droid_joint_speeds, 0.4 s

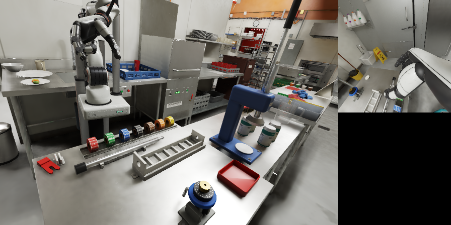R joints -2 -30 121 -55 54 102, 553 -78 367, 72 17 -67, 19 -98 -5, 67, tips 22 5 176, 21 124 178, 9 62 106, -14 57 93, -31 55 85. Torso joints 487. Camera 1182 -205 448, -74 54 -41, 54 83 13

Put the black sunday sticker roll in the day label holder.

[-0.20, 0.21, 0.01, -0.20, 0.06, -0.36, 0.66, 0.000, 0.027, 0.000, 0.000, -0.017, 0.000, 0.000, 0.000, 0.000, 0.000, 0.000, 0.000, 0.000, 0.000, 0.000, 0.000]
